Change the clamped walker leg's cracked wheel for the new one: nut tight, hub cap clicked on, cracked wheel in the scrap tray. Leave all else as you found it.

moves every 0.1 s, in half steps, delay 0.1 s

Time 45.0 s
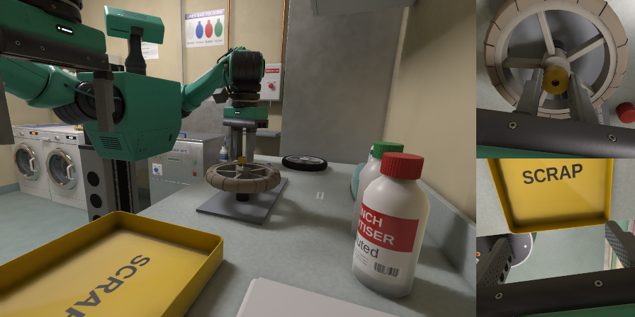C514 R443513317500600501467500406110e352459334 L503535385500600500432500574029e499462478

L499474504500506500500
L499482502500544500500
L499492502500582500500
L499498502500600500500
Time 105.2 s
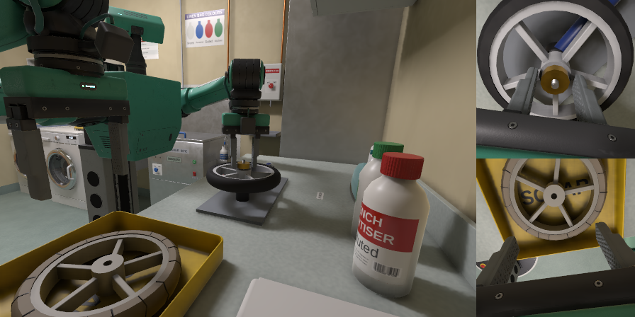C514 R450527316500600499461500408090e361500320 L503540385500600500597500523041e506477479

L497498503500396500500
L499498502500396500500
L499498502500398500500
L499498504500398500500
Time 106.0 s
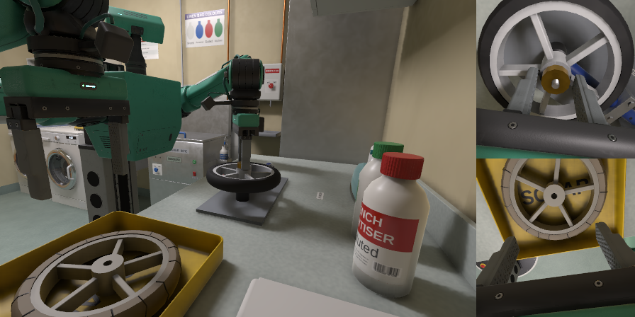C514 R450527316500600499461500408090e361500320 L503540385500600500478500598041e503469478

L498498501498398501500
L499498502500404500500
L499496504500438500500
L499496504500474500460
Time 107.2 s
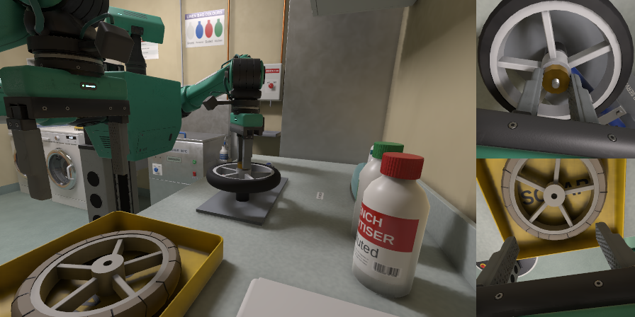C514 R450527316500600499461500408090e361500320 L503540385500600500490500599029e503470478

L497498503500604500500
L497498503501604498500
L497498503501604498500e503516497
L499498504500604500500
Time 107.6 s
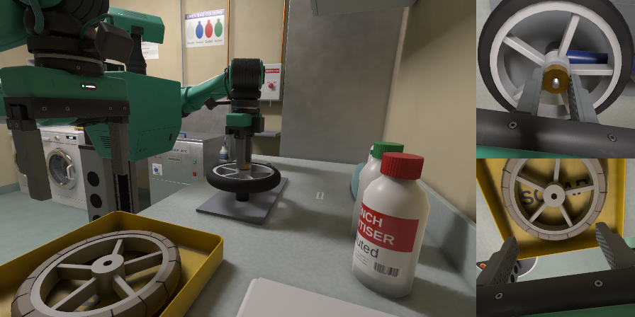C514 R450527316500600499461500408090e361500320 L503540385500600500563500578029e505474478

L499498504500604500500
L499498504501604498500
L499498504501604498500
L499498504501604498500
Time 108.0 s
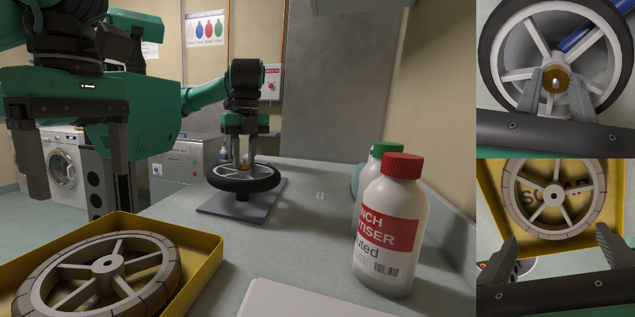C514 R450527316500600499461500408090e361500320 L503540385500600500599500510029e507478479

L499498504501604498500
L499498504501604498500
L499498504501606498500
L501498504501606498500
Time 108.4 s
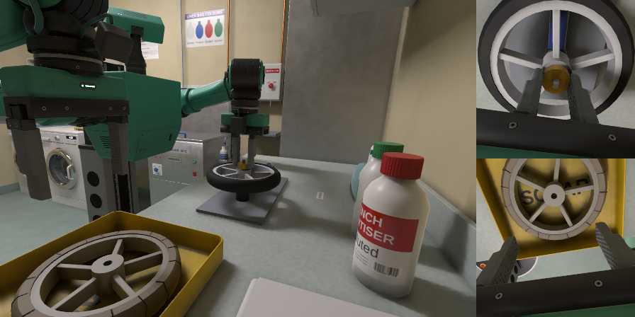C514 R450527316500600499461500408090e361500320 L503540385500600500577500437029e508481479

L501498504501604498500e499510496
L501498504501604498500
L501498502501604498500
L501498502501604498500
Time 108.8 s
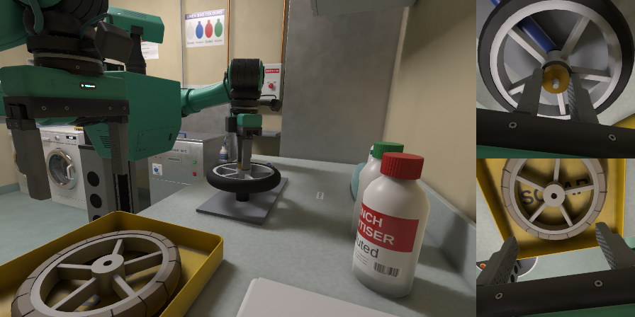C514 R450527316500600499461500408090e361500320 L503540385499600500510500400029e508484479

L501498502499604498500
L501498502499604498500
L501498502501604498500
L501498502501604498500
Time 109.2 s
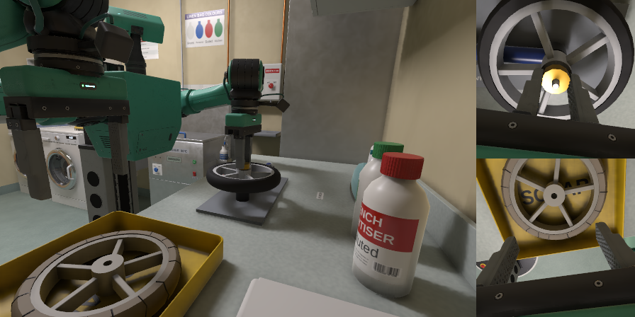C514 R450527316500600499461500408090e361500320 L503540385500600500437500423029e509486479

L499498502501604498500
L500498500501596498500
L500498500499560498500
L500498500499522498500
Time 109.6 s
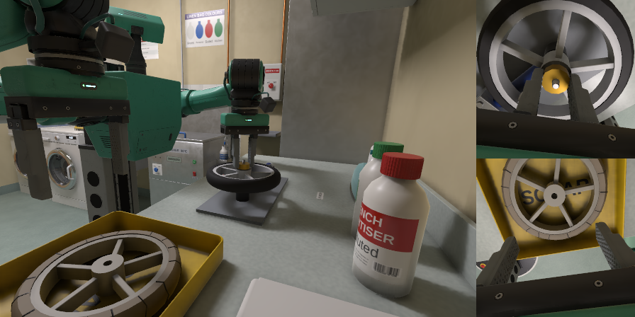C514 R450527316500600499461500408090e361500320 L503540385500600500403500476029e509488479

hold
hold
L499498502500500500500
hold
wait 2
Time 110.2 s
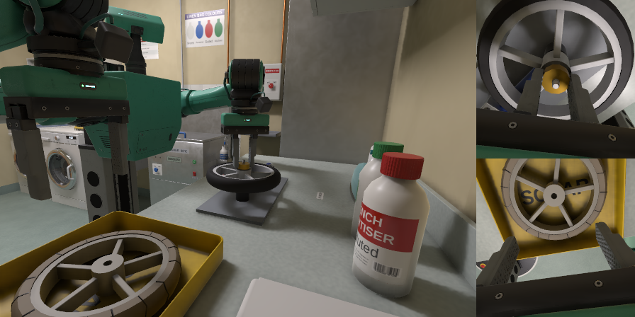C514 R450527316500600499461500408090e361500320 L503540385499600500402499479029e509488479

L499498502498496499512
L500498500499488498500
L500498500501452498500
L498496501500416500500
L497496503498400501500
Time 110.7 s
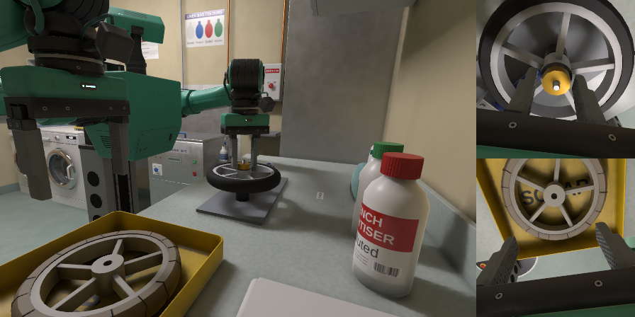C514 R450527316500600499461500408090e361500320 L503540385500600500407500463041e509487478

L497498503498396499500
L497500503500396500500
L498498501499396502500
L499498502498396501500
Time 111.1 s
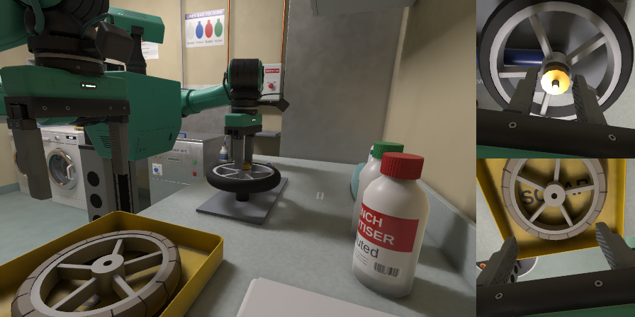C514 R450527316500600499461500408090e361500320 L503540385500600500468500405041e508485478

L499498504498396499500
L499498504500396500500
L497496503500396500500
L497498503498396499500
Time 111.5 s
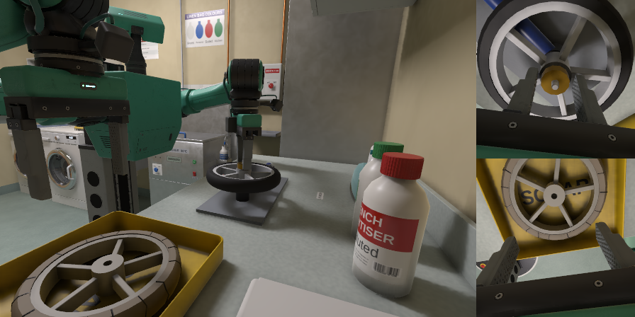C514 R450527316500600499461500408090e361500320 L503540385500600500535500406041e508484479

L499498504498398499500
L499498504498398501500
L499498502499396502500
L499498502500396500500
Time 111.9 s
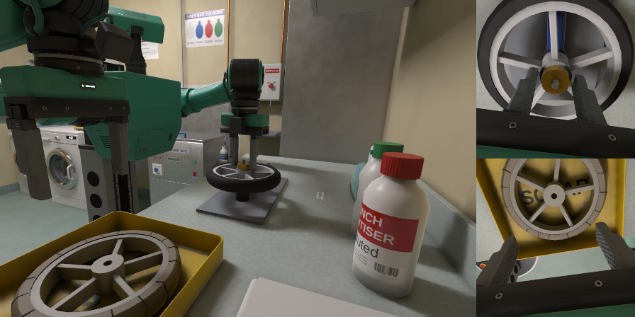C514 R450527316500600499461500408090e361500320 L503540385500600500594500467041e508481479

L498498501500396500500
L497498503498396499500
L499498504498396499500
L501498504500396500500
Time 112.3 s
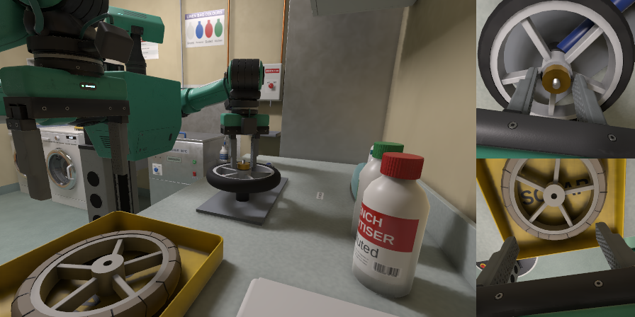C514 R450527316500600499461500408090e361500320 L503540385500600500590500544041e507478479

L499498502500396500500e488482492
L498498501498396499500
L499496504498396499500
L499498504499396502500
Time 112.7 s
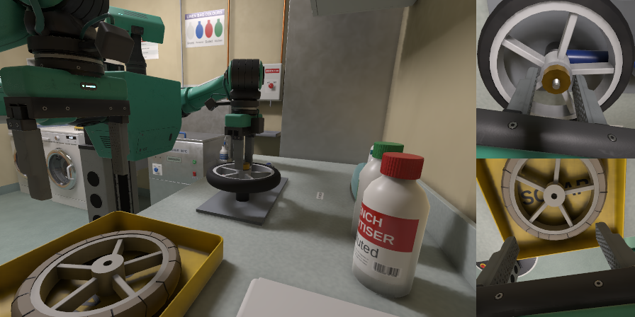C514 R450527316500600499461500408090e361500320 L503541385501600500533500594041e505474478

L499496504499398502500
L499498504500398500500
L499498504500396500500
L499498504500396500500
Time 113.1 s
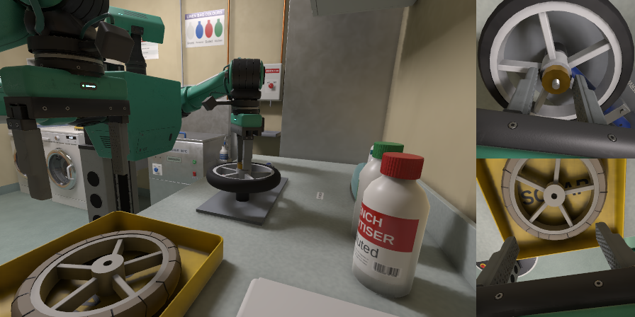C514 R450527316500600499461500408090e361500320 L503540385500600500466500594041e504471478

L499498502498404499500
L498498501498440499500
L497498503500478500500
hold
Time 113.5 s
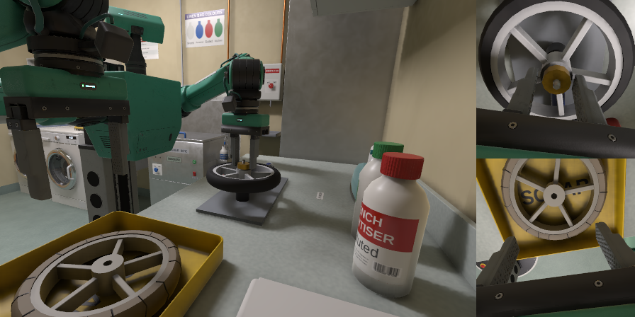C514 R450527316500600499461500408090e361500320 L503540385500600500416500555041e502468478

L499498502500500500460
hold
hold
hold
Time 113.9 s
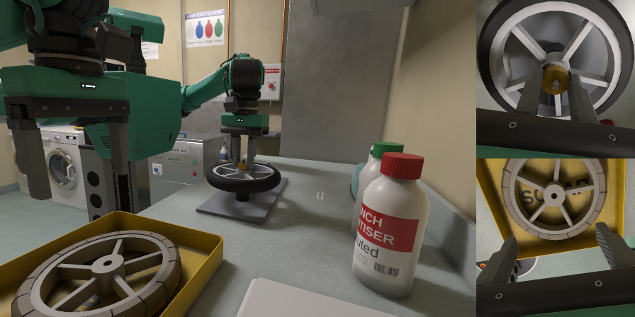C514 R450527316500600499461500408090e361500320 L503540385500600500415500553029e502468477

L499498502500508500500
L499498502500544500500
L499498502500584500500
L499498502500602500500
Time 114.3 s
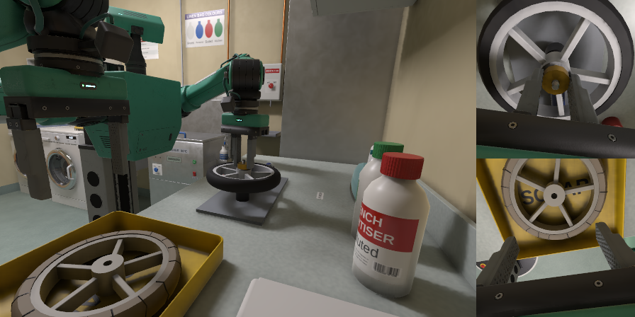C514 R450527316500600499461500408090e361500320 L503540385500600500429500570029e503470478

L499498502500606500500
L499498502500608500500
L499498502500608500500
L499498502501606498500
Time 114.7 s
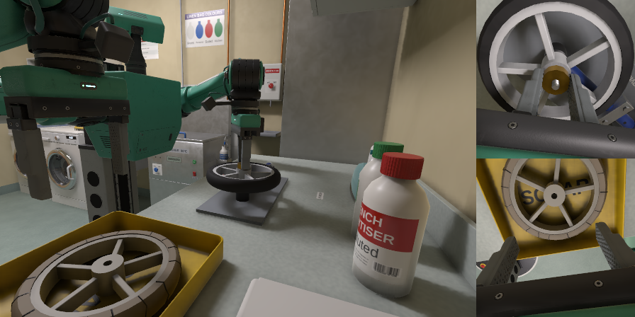C514 R450527316500600499461500408090e361500320 L503540385500600500500500600029e505474478

L499498502501606498500
L499498502501606498500
L499498502500606500500
L499498502501606498500
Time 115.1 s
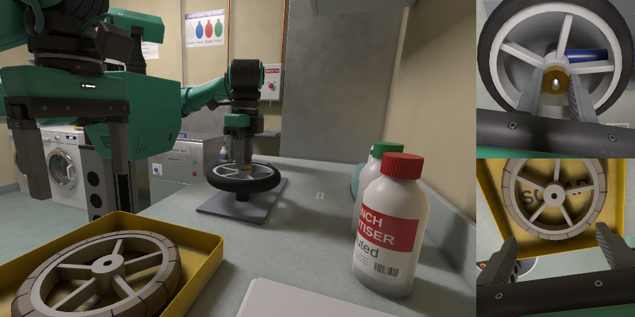C514 R450527316500600499461500408090e361500320 L503541385500600500571500570029e507478479

L499496502501606498500
L499496502501608498500
L499496502501608498500e499508498
L499496502501606498500
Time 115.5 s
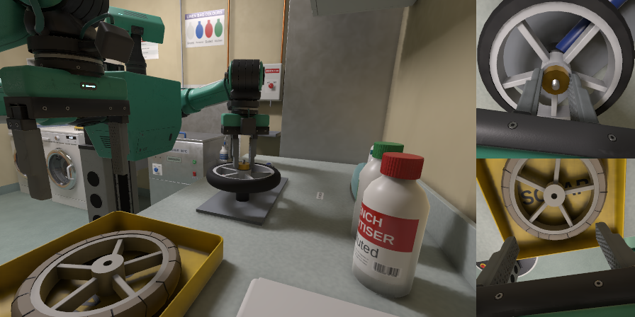C514 R450527316500600499461500408090e361500320 L503541385500600500600500508029e508481479

L499496502501604498500
L499496502501606498500
L499496502501606498500
L499496502501606498500
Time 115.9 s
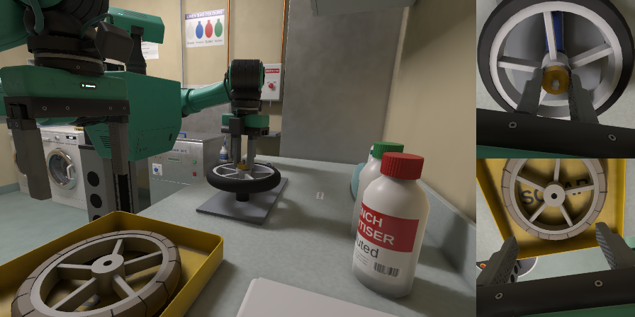C514 R450527316500600499461500408090e361500320 L503541385500600500575500434029e508483479

L499496502499602498500
L499496502499584498500
L499496502501564498500
L499496502500554500500
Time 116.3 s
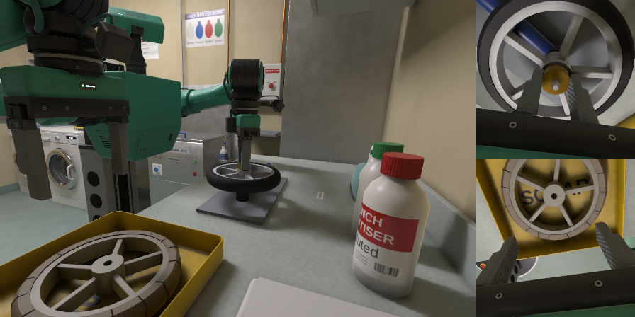C514 R450527316500600499461500408090e361500320 L503541385500600500507500400029e509485479

L499496502498552499500
L499496502501554498500
L499496502501552498500
L499496502498540499500
